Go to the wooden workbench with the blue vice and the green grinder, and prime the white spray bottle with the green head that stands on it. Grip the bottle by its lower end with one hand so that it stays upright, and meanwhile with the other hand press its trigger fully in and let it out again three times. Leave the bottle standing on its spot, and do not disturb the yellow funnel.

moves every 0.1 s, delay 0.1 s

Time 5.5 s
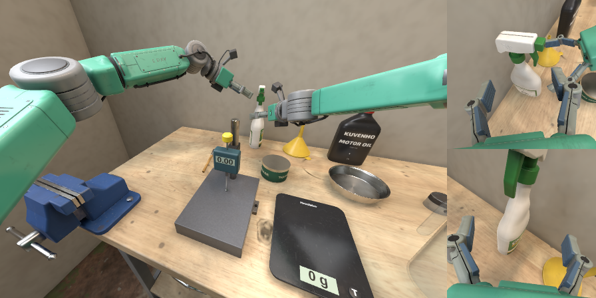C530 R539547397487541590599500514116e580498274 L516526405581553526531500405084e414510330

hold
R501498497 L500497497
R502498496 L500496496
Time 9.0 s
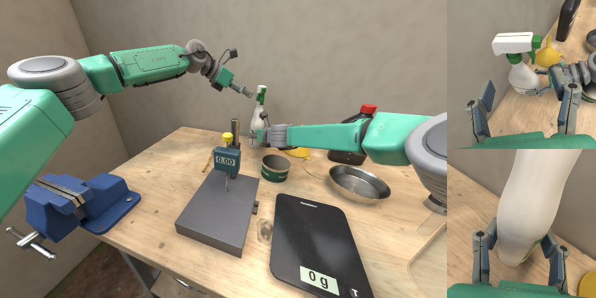C530 R535574410485541590599501516058e572523285 L516526405581553526531500405084e414510329

L522511506
L531517507
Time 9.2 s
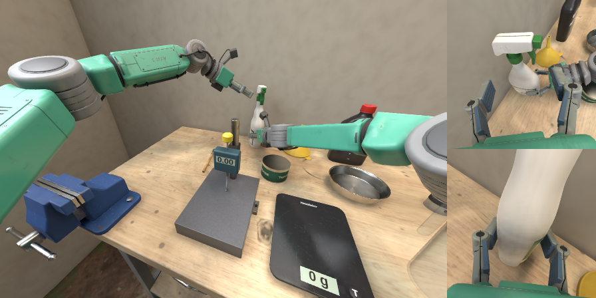C530 R535574410485541590599500516058e572523285 L519527406581553526531500405084e419512330

L531517508
L526515507
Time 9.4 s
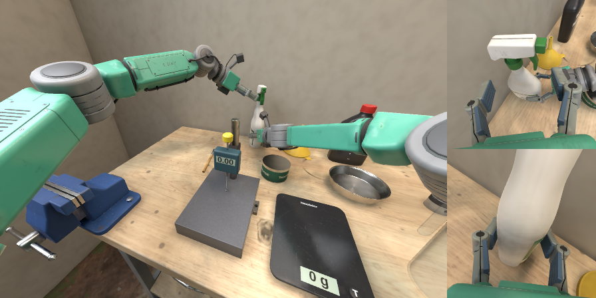C530 R535574410485541590599501516058e572523285 L525531408581553526531500405084e426514331

L521512505
L515507503
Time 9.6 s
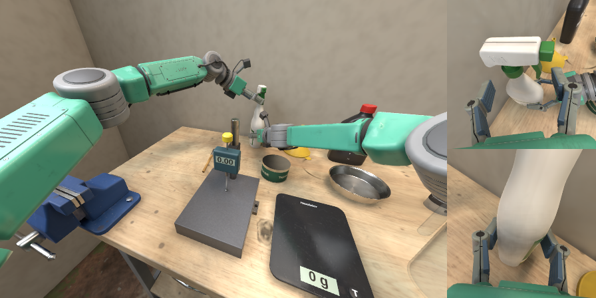C530 R535574410485541590599501516058e572523285 L530534410580553526531500405084e432517332

L511504501
L505502499
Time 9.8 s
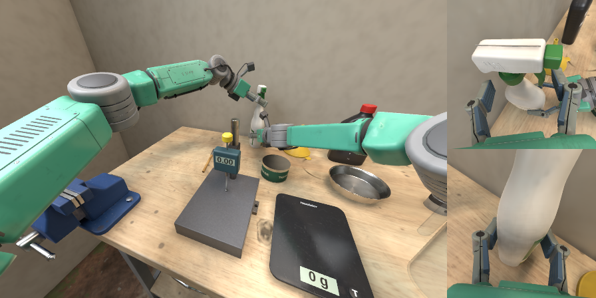C530 R535574410485541590599501516058e571523285 L533536411581553526531500405084e435518332

hold
hold
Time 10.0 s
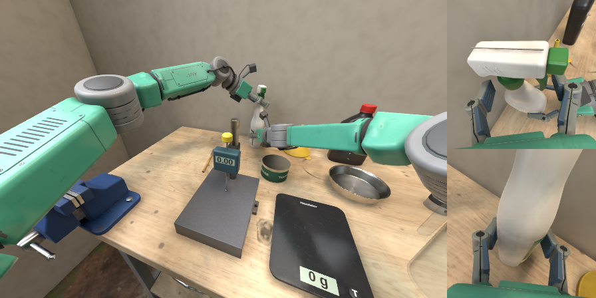C530 R535574410485541590599501516058e571523285 L534537411581553526531500405084e435518332

L500497497500499500460
L500497497500499500460
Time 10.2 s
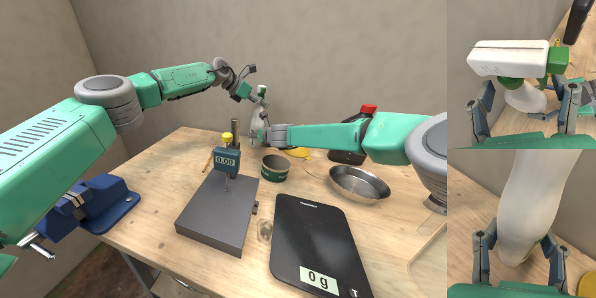C530 R535574410486541590599500516058e571523285 L534537411581553526531500405084e435518332

L500498498500500500460
hold
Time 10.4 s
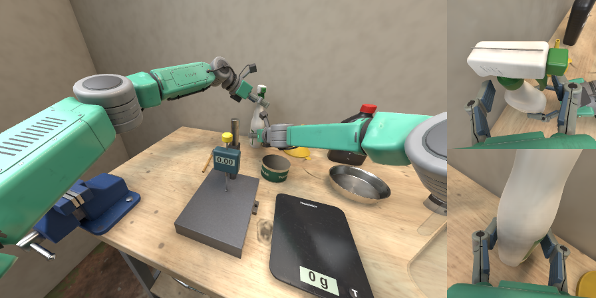C530 R535574410485541590599500516058e571523285 L534537411580553527532500405079e435518332

L501499497500500500460
L501499496500500500490
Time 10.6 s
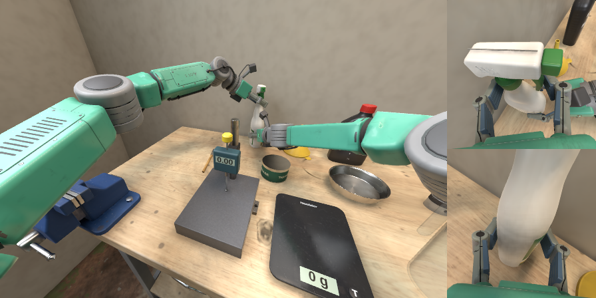C530 R535574410486541590599500515058e571523285 L533537412580553527532500405050e435518332

L502498495499501500490
L501498495499501500490
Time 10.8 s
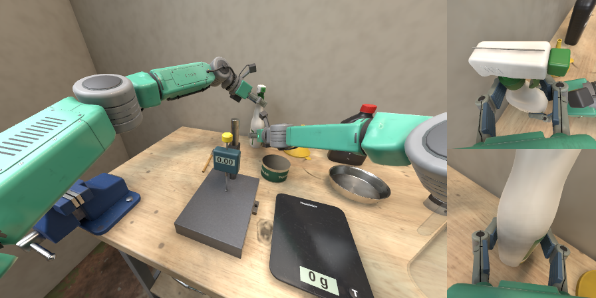C530 R535574410486541590599500515058e571523285 L534537412580553528532501405050e435518332

L501498495499501500490
hold
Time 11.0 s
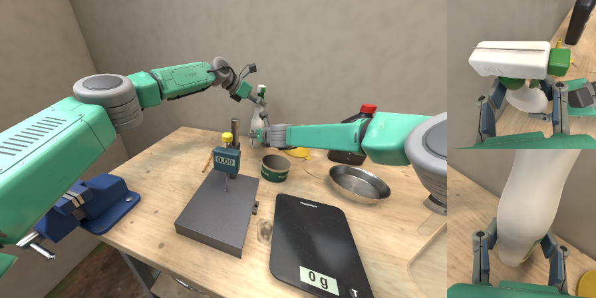C531 R535574410486541590599500515058e571523285 L534537411580553528532501405050e435518332

hold
hold
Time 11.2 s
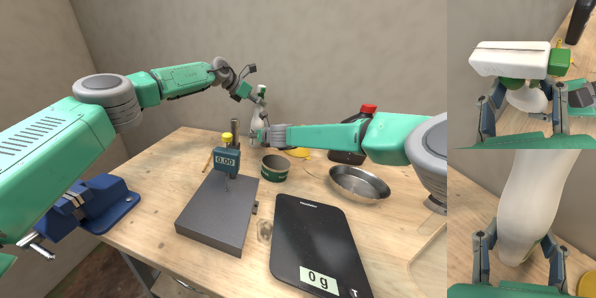C530 R535574410486541590599500515058e571523285 L534537411580553528532501405050e435518332

hold
L501498495499501499523
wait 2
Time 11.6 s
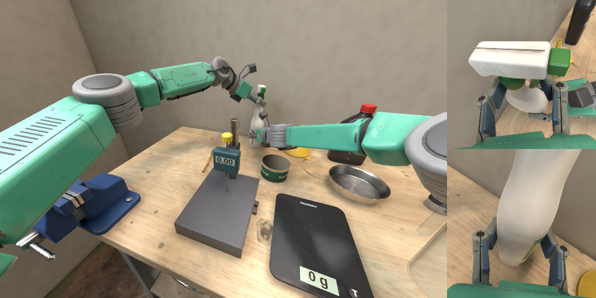C530 R535574410486541590599500515058e571523285 L534537411580553528533501405050e434518332

hold
hold
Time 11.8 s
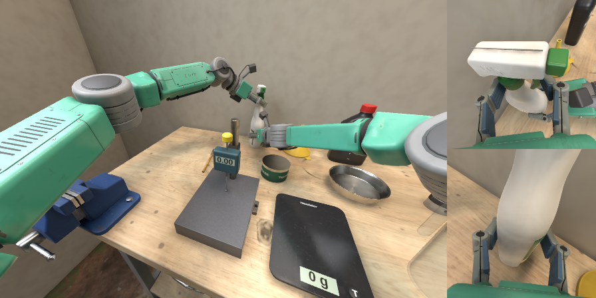C530 R535574410486541590599500516058e571523285 L534537411580553527532500405069e434518332

hold
hold
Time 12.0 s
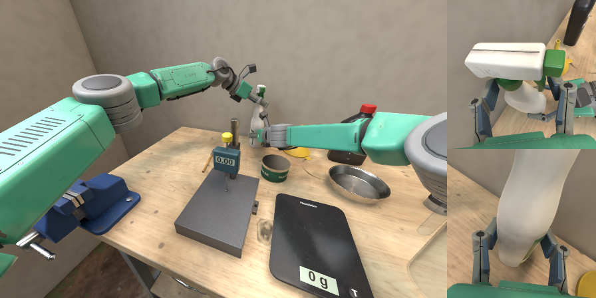C530 R535574410486541590599500516058e571523285 L534537411581553527532500405073e435518332

hold
L500498498500500500460
L500498498500500501460
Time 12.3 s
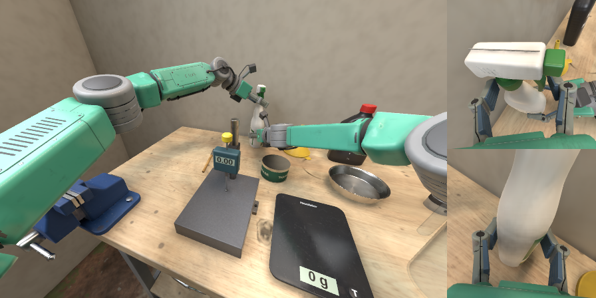C530 R535574410486541590599500516058e571523285 L534537411581553527532500405073e435518332

L500498497500500501460
L500498497501500500500
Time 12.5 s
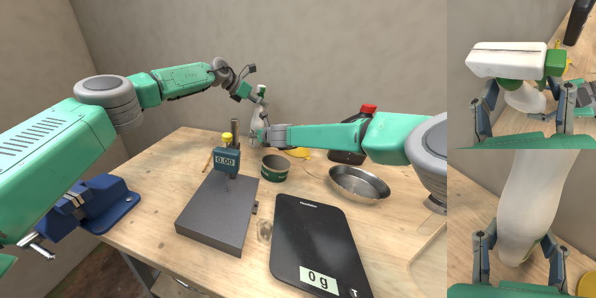C530 R535574410486541590599500516058e571523285 L534537411580553527532500405071e435518332

L500498497501500500462
hold
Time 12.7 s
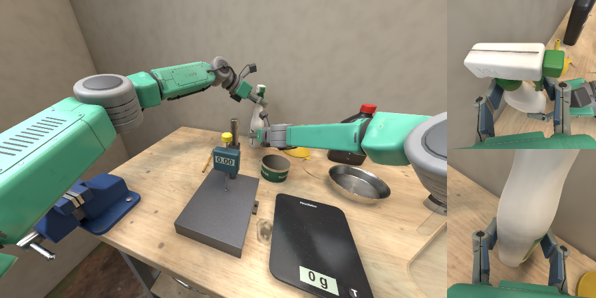C530 R535574410486541590599500515058e571523285 L534537412580553528532501405050e435518332

L501498495499501500522
hold
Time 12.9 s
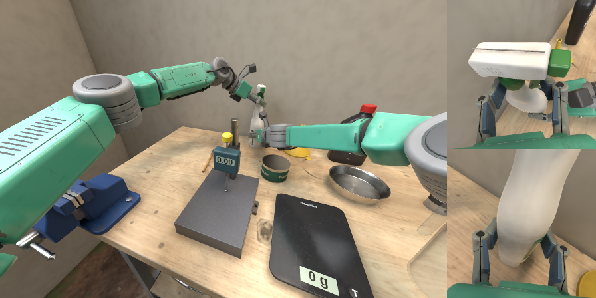C530 R535574410486541590599500515058e571523285 L534537411580553528532501405050e435518332

hold
hold
